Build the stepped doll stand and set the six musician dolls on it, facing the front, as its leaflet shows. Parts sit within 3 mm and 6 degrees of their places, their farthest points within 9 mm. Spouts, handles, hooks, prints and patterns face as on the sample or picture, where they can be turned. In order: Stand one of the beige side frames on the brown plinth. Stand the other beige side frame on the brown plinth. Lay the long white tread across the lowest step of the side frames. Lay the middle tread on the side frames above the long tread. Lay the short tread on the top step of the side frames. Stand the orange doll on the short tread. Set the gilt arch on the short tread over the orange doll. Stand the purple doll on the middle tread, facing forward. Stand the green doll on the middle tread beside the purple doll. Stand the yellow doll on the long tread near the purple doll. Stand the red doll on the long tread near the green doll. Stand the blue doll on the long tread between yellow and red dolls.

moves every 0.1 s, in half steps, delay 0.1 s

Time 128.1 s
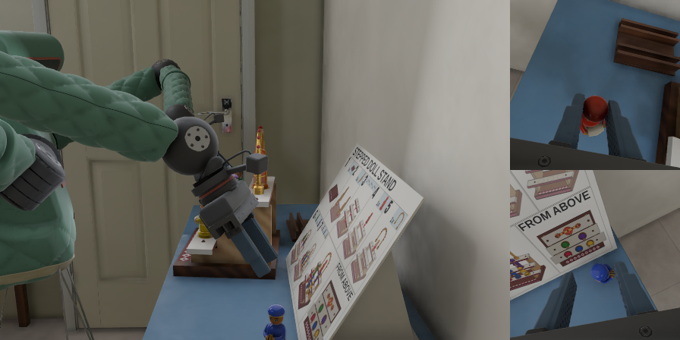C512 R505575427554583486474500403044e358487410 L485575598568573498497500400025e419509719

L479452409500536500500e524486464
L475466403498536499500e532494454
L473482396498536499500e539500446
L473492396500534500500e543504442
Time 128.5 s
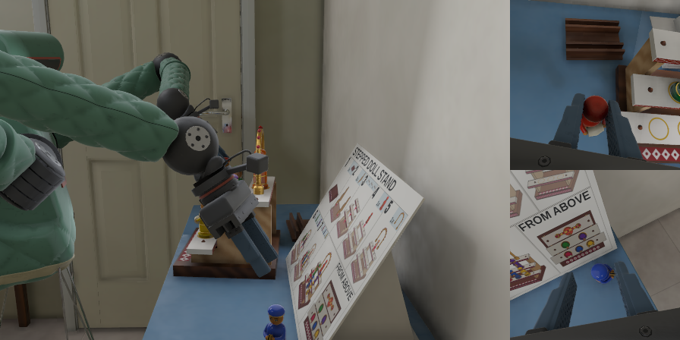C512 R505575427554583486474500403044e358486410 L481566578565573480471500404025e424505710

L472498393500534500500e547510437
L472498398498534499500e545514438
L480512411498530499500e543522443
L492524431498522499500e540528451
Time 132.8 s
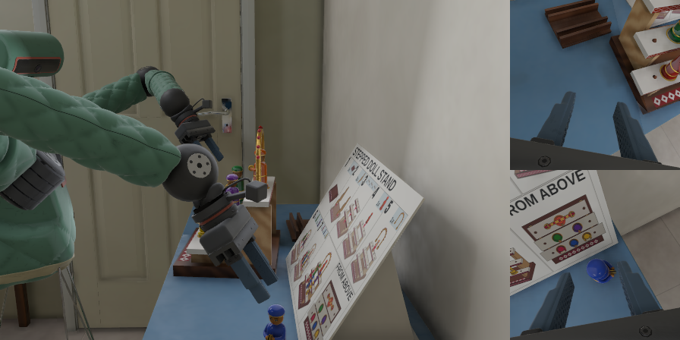C512 R505585427554583486475501403050e361489409 L473569601556573460441500419044e399518741

R502504501498502499500
R506516500499502502500
R511532498499502502500
R514542497
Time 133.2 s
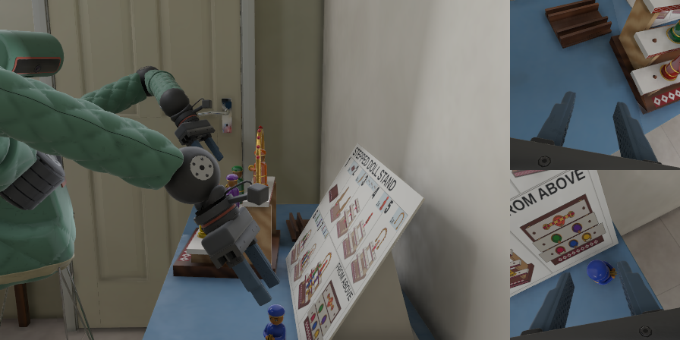C512 R506587427554583485474500404050e365490408 L473569601556573460441500419044e399518741

R511536498500502500500
R507522498
R503508499
R498500499
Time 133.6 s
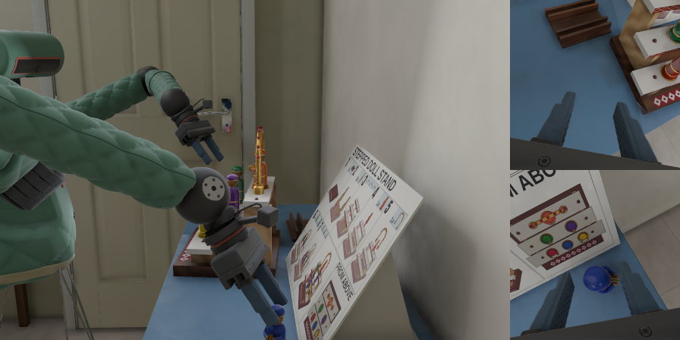C512 R509595427553583485473500404050e369493406 L473569601556573460441500419044e399518741

hold
R497496501500500500469
hold
hold
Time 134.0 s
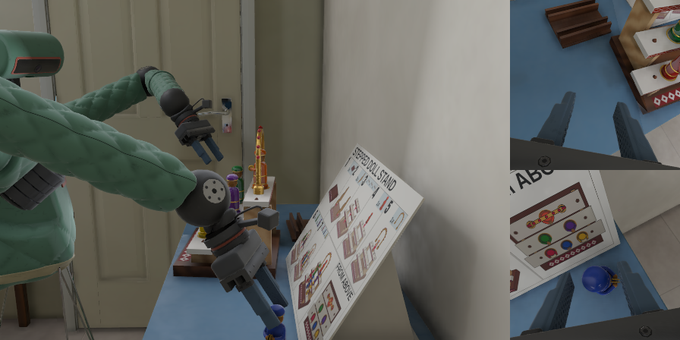C512 R509595427553583485473500404046e370493406 L473569601556573460441500419044e399518741

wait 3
R497496501500500500493
hold
hold
R497482501
R497462503
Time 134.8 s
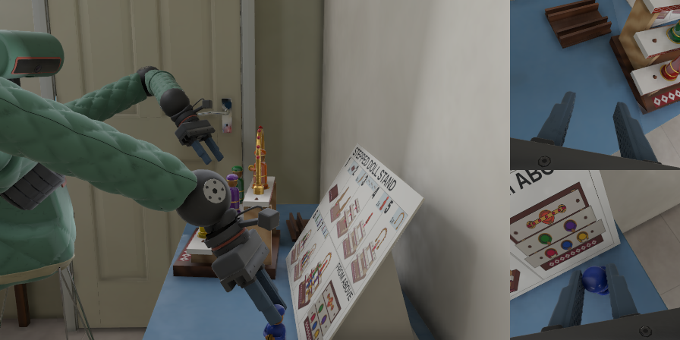C512 R509595427553583485473500404025e369492406 L473569601556573460441500419044e399518741

R493438512501504498500
R488420525501510498500
R484410541500516500500
R481408551500518500500
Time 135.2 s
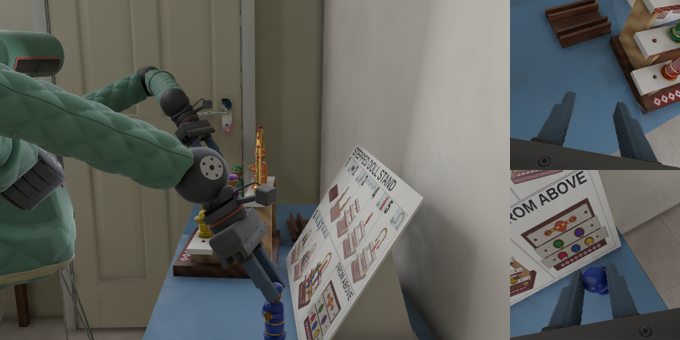C512 R507582430553583482468500405025e365487409 L473569601556573460441500419044e399518741

R481406555500520500500e494486511
R480406554500520500500e496504499
R480408554500520500500e505502498
R479406556500520500500e512514490
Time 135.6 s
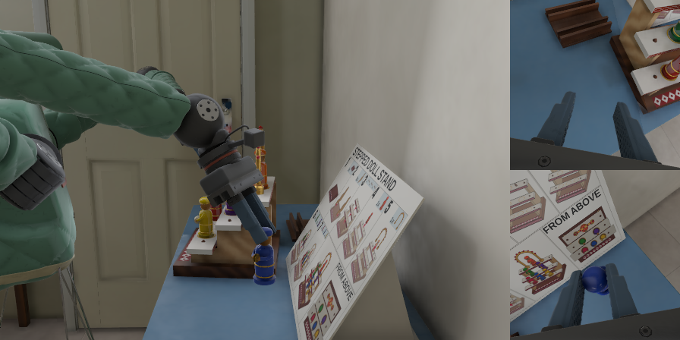C512 R503563441549583475454500411025e362485411 L473569601556573460441500419044e399518741

R477408560500520500500e521504495
R477414566500522500500e533506493
R474424574500522500500e544500495
R472438581500522500500e548482509
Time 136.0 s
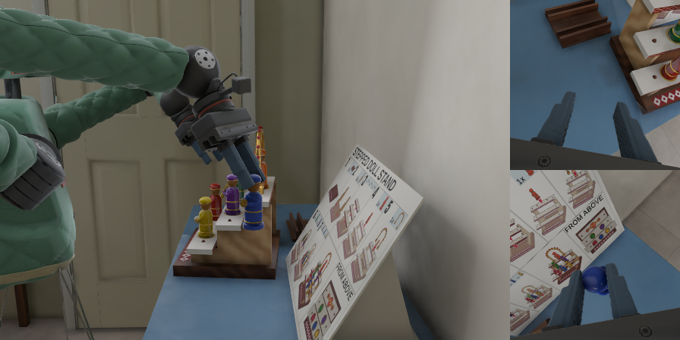C512 R499544454545583467441500419025e366486410 L473569601556573460441500419044e399518741

R468450591500522500500e548454531
R467464599500522500500e563464526
R466480601500522500500e578482514
R467492599501522498500
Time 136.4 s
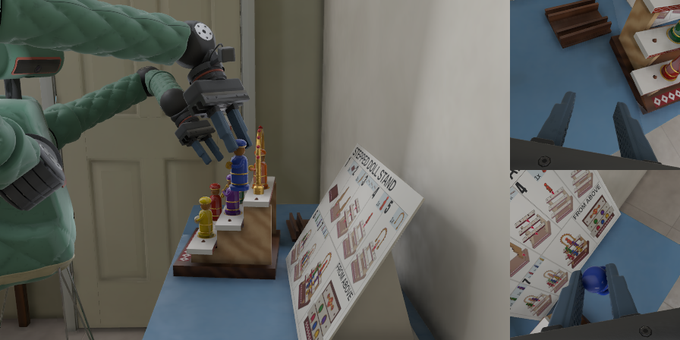C512 R492535474539583460429500430025e376479415 L473569602556573460441500419044e399518741

R466498602500520500500e572446548
R465498604502520501500e585462541
R463500604502520501500e583456551
R465502604502520501500e587454558
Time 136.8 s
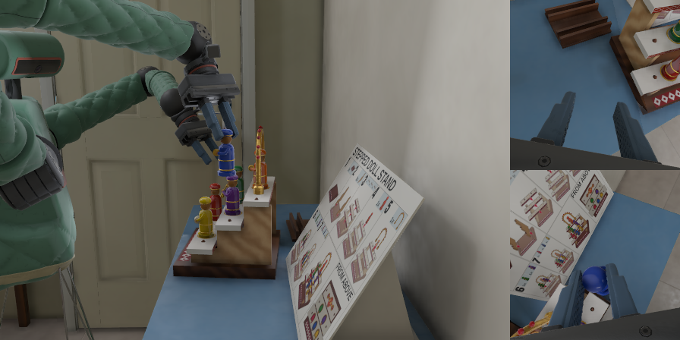C512 R485535495533583454419500442025e390469424 L473569602556573460441500419044e399518741

R464500606500520500500e585450569
R465504604500520500500e589458570
R465516598502522501500e594464574
R467534592502526501500e605478572
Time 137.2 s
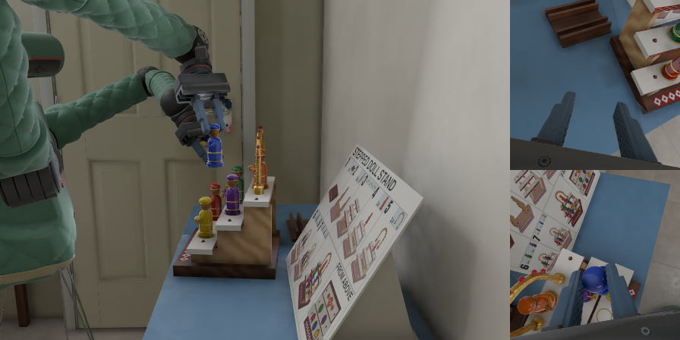C512 R478535517526582449411500455025e406460439 L473569601556573460441500419044e399518741

R471560577502528501500e598476580
R477582560502526501500e589478583
R484596537502524501500e601510555
R491602518502522501500e604530537
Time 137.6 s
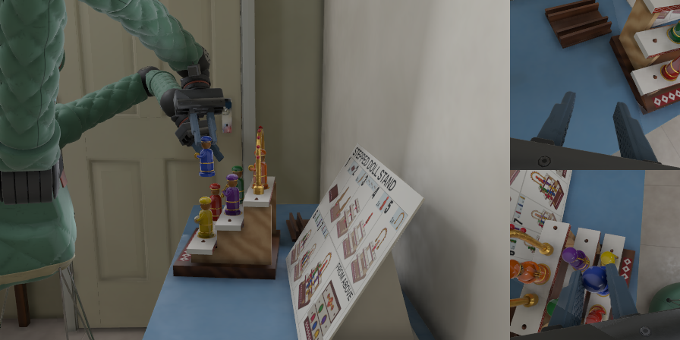C512 R473549532516582446404501473025e424457453 L473569601556573460441500419044e400518741

R501600503502518501500e589532529
R507586498500512500500e589550512
R509562499500506500500e577552501
R509540499e551532506
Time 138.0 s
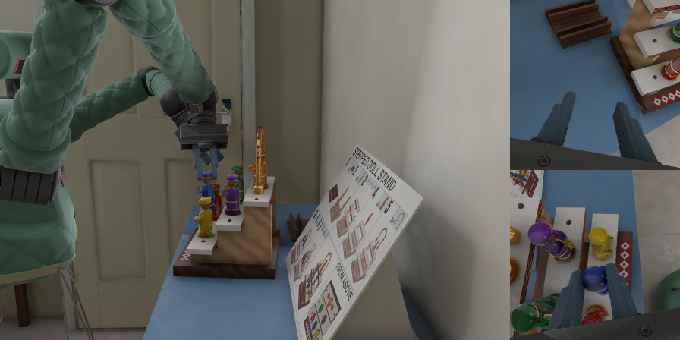C512 R473570532509583444401500484025e441466455 L473569601556573460441500419044e399518741

R504516501
hold
hold
hold
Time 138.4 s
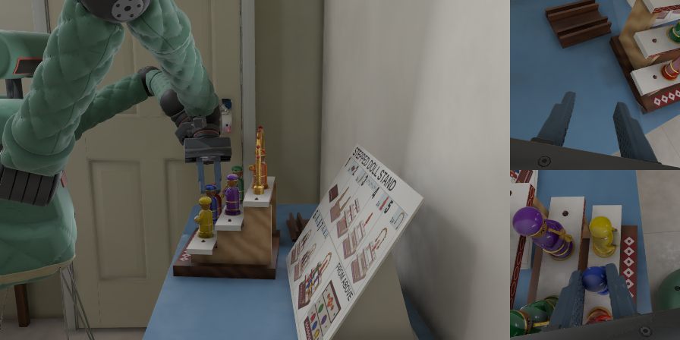C512 R475574533509583444401500484025e443467455 L473569601556573460441500419044e399518741

hold
hold
R498504499502502501500
R498512499
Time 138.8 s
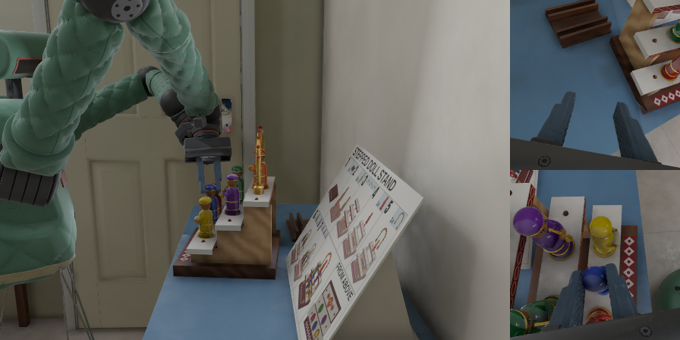C512 R475574532509583444401500485025e443468455 L473569601556573460441500419044e399518741

R498514499502502501500
R497510501
R497504501
R497500501
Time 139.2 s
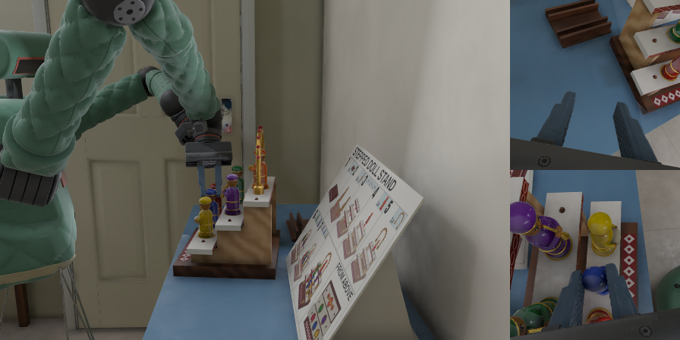C512 R475577532508583445401500486025e445469455 L473569601556573460441500419044e399518741

hold
hold
R497498501500500500519
hold
hold
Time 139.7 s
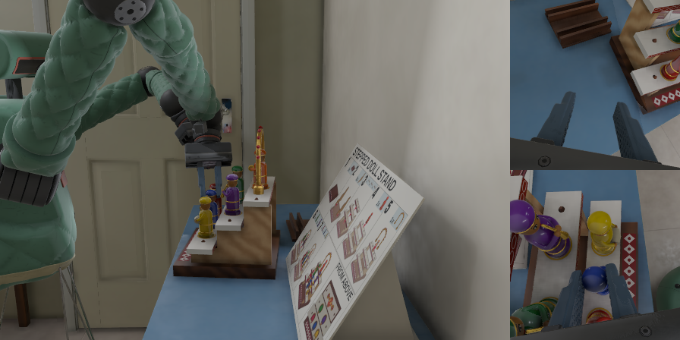C512 R475577532508583445401500486029e445468456 L473569601556573460441500419044e399518741

hold
hold
hold
R496484505
R496468509
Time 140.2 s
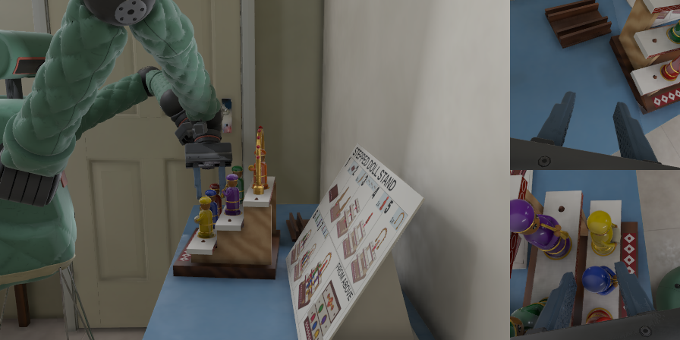C512 R475577532508583445401500486044e444468455 L473569601556573460441500419044e399518741

R495444513
R493428506e475488493
R498428471e462508454
R502442432e453532420
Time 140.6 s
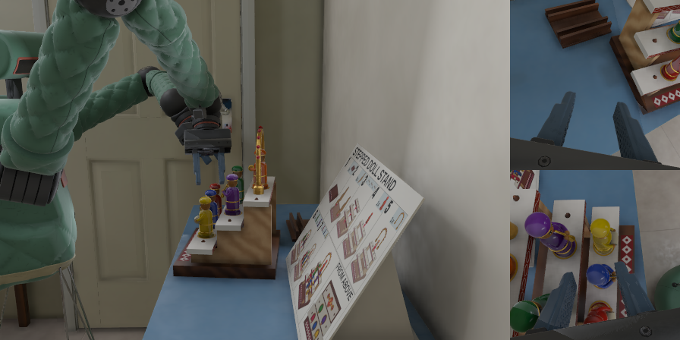C512 R474565533508583445401500486044e437467450 L473569602556573460441500419044e399518741

R502454409e449550404
R503460403e449562402
R504466399
R505472401
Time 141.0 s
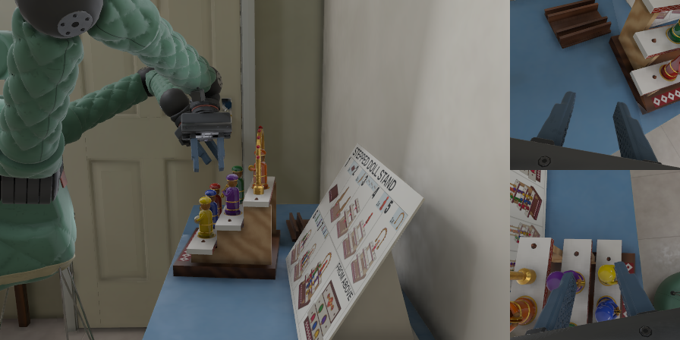C512 R476556514508584446401500486044e424480427 L473569601556573460441500419044e399518741

R504482405
R503486407
R502492411
R503496420e450542458
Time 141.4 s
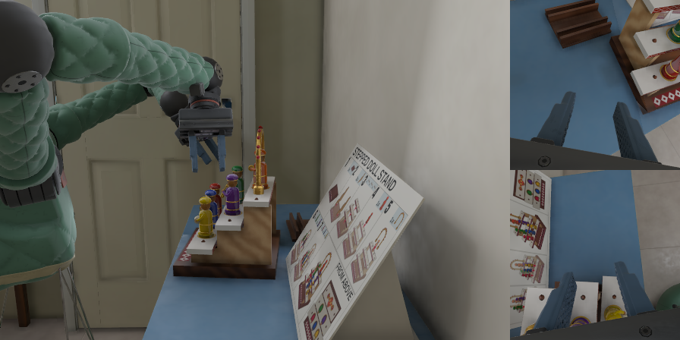C512 R477553494508584446401500486044e414500410 L473569601556573460441500419044e399518741

R503496424e427484485
R502494415e396438504
R501494406e382416519
R500494404e392424526
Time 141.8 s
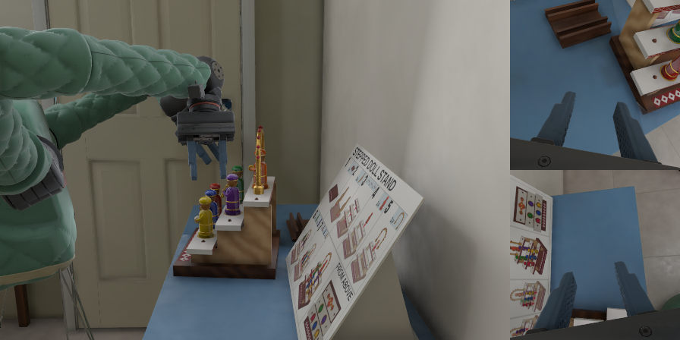C512 R479553476507584446401500486044e392491409 L473569601556573460441500419044e399518741

R500496415e426466510
R504498433
R504498455
R500496478
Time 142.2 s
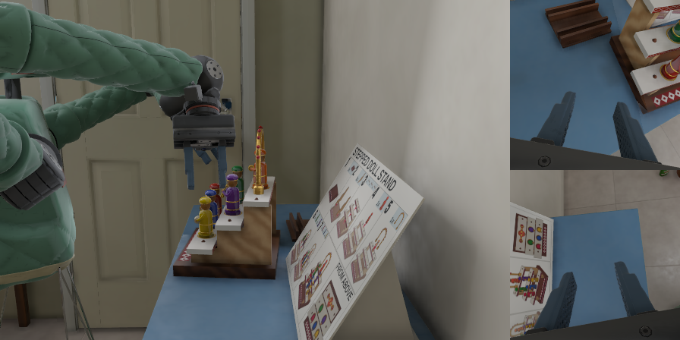C512 R479553460508584446401500486044e379487409 L473569601556573460441500419044e399518741

hold
hold
R497496503
hold
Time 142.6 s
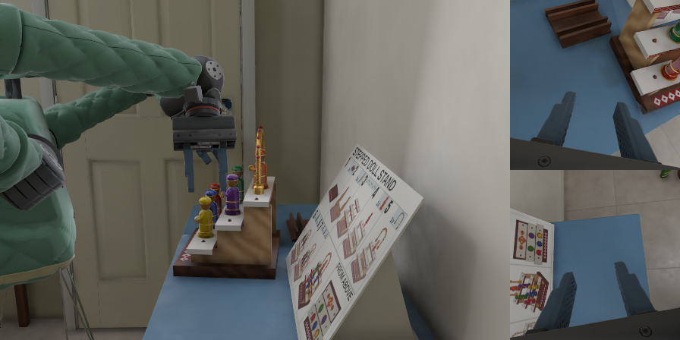C512 R479552458508583445401500486044e378487409 L473569601556573460441500419044e399518741

hold
hold
hold
hold
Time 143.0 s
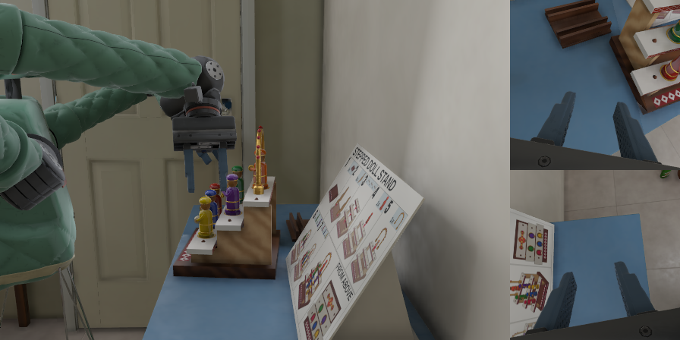C512 R479553458508583445401500486044e378487409 L473569601556573460441500419044e399518741

hold
hold
hold
hold
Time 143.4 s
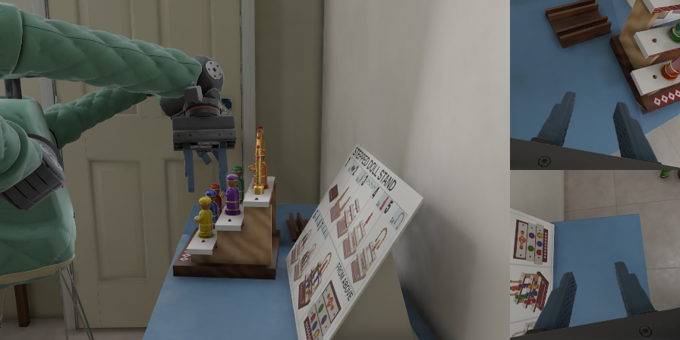C512 R479553458508583445401500486044e378487409 L473569601556573460441500419044e399518741

hold
hold
hold
hold
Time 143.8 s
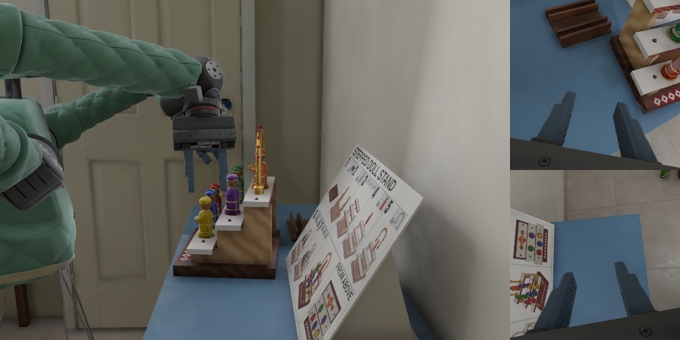C512 R479553458508583445401500486044e378487409 L473569601556573460441500419044e399518741

done
